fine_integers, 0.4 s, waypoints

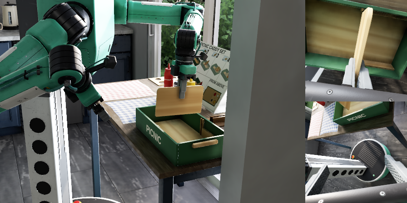R 220 -466 292, 10 74 -66, 62 -57 -55, 110. L 443 -74 192, -6 -3 -100, 49 -87 -1, 5. Base. Camera 477 -1405 630, -10 94 -33, 99 11 1
21951,-46609,29250,-22229,-7219,-4511,11000,44339,-7423,19190,30271,7906,-1031,537,0,0,0

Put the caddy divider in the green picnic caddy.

21859,-46640,29236,-22225,-7219,-4518,11000,45206,-7301,15759,30336,7905,-550,0,3,7,7
